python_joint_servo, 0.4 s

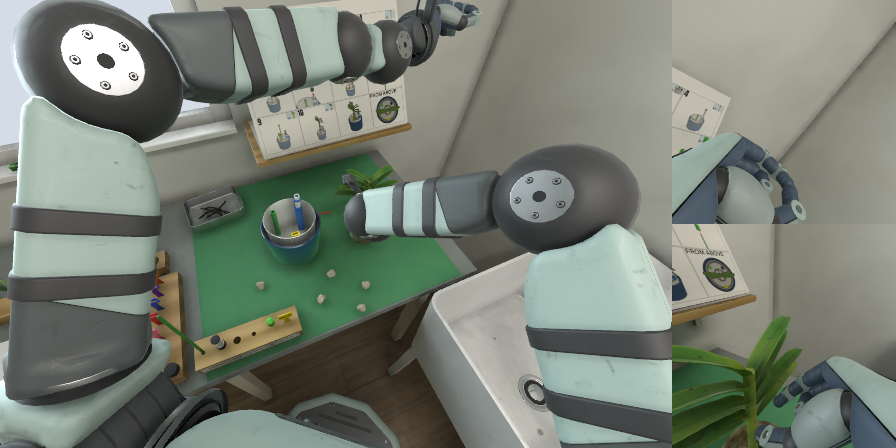R joints 123 -15 45 92 55 22 80, 592 46 967, 52 48 -71, 68 -73 0, 12, tips 13 22 105, 13 56 106, 5 37 63, -8 34 56. L joints 139 7 42 76 3 18 61, 681 -61 1324, 42 -91 0, -91 -42 1, 0, tips 15 -32 90, 16 -42 92, 6 -37 57, -8 -35 50. Torso joints 719. Base. Head 15 51. Camera 128 20 1446, 60 16 -78, 25 -97 0
right.servo_j([2.144, -0.257, 0.789, 1.605, 0.968, 0.384, 1.395])
right.gripper.move(0.012)
right.move_thumb(0.013, 0.022, 0.105)
right.move_index(0.013, 0.056, 0.106)
right.move_middle(0.005, 0.037, 0.063)
right.move_ring(-0.008, 0.034, 0.056)
left.servo_j([2.428, 0.120, 0.737, 1.333, 0.052, 0.307, 1.062])
left.gripper.move(0.000)
left.move_thumb(0.015, -0.032, 0.090)
left.move_index(0.016, -0.042, 0.092)
left.move_middle(0.006, -0.037, 0.057)
left.move_ring(-0.008, -0.035, 0.050)
torso.move(0.719)
base.move(0.000, 0.000, 0.000)
head.move(0.255, 0.895)

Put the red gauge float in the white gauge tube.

right.servo_j([2.120, -0.224, 0.752, 1.600, 0.844, 0.419, 1.289])
right.move_index(0.013, 0.057, 0.105)
left.servo_j([2.427, 0.119, 0.737, 1.332, 0.052, 0.307, 1.062])
left.move_thumb(0.014, -0.034, 0.089)
left.move_index(0.016, -0.040, 0.091)
left.move_middle(0.005, -0.037, 0.057)
